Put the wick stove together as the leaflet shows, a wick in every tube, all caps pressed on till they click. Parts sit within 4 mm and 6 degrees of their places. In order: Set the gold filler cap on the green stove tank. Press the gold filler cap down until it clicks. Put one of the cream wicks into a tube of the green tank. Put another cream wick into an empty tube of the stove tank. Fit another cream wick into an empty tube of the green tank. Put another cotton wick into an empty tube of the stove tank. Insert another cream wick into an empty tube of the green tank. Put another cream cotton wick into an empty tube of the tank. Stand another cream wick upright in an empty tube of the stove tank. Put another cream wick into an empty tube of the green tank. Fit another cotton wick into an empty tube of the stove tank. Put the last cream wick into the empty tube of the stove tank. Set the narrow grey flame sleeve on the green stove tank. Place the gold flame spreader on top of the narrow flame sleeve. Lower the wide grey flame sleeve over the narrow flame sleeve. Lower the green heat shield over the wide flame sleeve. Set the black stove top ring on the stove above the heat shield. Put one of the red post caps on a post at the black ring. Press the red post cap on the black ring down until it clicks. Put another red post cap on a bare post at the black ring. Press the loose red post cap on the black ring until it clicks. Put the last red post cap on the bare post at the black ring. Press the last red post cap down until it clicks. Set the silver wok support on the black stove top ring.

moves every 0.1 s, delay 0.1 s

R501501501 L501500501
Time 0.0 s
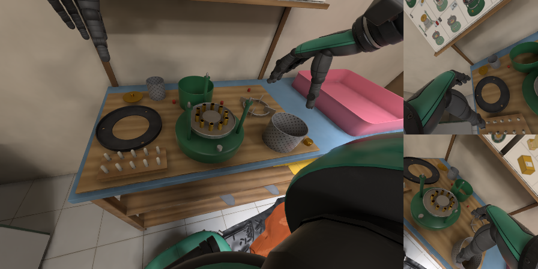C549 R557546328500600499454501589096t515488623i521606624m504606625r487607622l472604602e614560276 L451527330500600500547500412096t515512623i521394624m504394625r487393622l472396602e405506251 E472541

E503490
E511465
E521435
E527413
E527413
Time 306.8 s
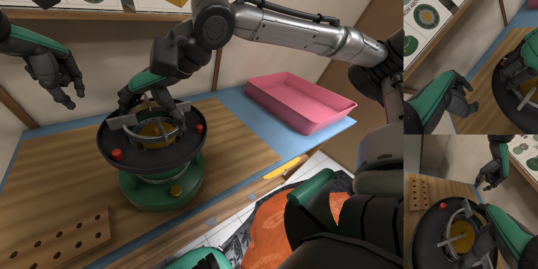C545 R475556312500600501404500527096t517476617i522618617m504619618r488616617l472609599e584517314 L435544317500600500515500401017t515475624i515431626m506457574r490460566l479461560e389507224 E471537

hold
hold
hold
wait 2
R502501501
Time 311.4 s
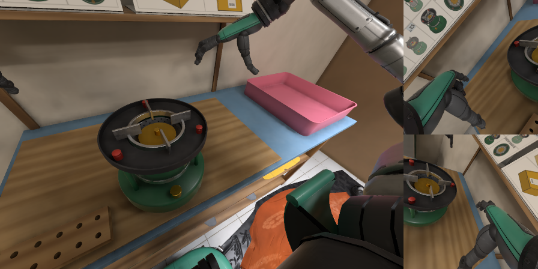C545 R518541356501600500403501526096t515464606i521630607m504630608r487631605l470623586e601526303 L412539299500600500515500401072t515512623i515394624m506457574r490460566l479461560e381514201 E471537

hold
hold
hold
hold
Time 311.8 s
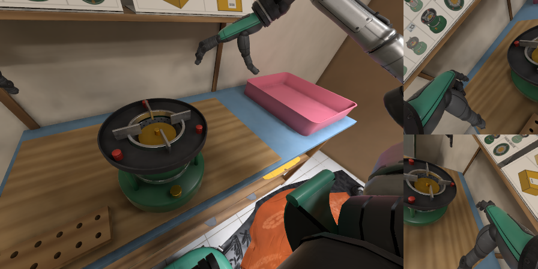C545 R518541356501600500403501526096t515464606i521630607m504630608r487631605l470623586e601526303 L412539299500600500515500401072t515512623i515394624m506457574r490460566l479461560e381514201 E471537

hold
hold
hold
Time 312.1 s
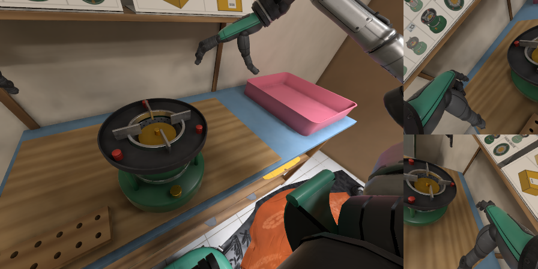C545 R518541356501600500403501526096t515464606i521630607m504630608r487631605l470623586e601526303 L412539299500600500515500401072t515512623i515394624m506457574r490460566l479461560e381514201 E471537

hold
hold
hold
hold
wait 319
done
